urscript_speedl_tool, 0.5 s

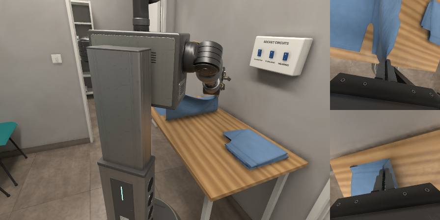R 431 453 1299, 13 97 20, 37 14 -92, 4. L 36 353 1117, 32 94 -10, 37 -22 -90, 4. Base. Camera 1397, 1 41 91, 100 -3 0

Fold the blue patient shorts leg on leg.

speedl(in_tool([0.003, -0.056, -0.016, 0.04, 0.03, 0.00]), a=5) # right
rq_move(251) # right
speedl(in_tool([0.017, -0.085, -0.061, -0.07, 0.00, -0.02]), a=5) # left
rq_move(253) # left
set_base([0.000, 0.000, 0.000])
